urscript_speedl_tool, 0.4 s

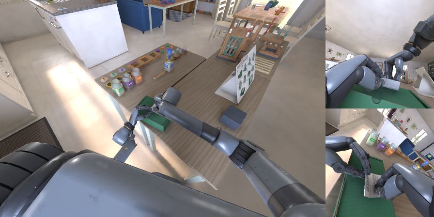R -21 560 418, 0 100 0, -48 0 88, 0, tips 15 42 122, 24 52 125, 6 52 125, -13 51 121. L -81 549 387, 83 27 48, 19 67 -72, 0, tips 17 -41 123, 24 -55 124, 6 -53 124, -13 -50 121. Base. Head 18 54. Camera 1483, 0 81 59, 100 0 0

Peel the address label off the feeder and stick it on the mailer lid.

speedl(in_tool([0.002, 0.001, 0.019, 0.00, 0.00, 0.00]), a=5) # right
rq_move(255) # right
set_thumb([0.000, 0.000, 0.000]) # right
set_index([0.000, 0.000, 0.000]) # right
set_middle([0.000, 0.000, 0.000]) # right
set_ring([0.000, 0.000, 0.000]) # right
speedl(in_tool([0.000, 0.000, 0.000, 0.00, 0.00, 0.00]), a=5) # left
rq_move(255) # left
set_thumb([0.000, 0.000, 0.000]) # left
set_index([0.000, 0.000, 0.000]) # left
set_middle([0.000, 0.000, 0.000]) # left
set_ring([0.000, 0.000, 0.000]) # left
set_base([0.000, 0.000, 0.000])
set_head([0.00, 0.00])
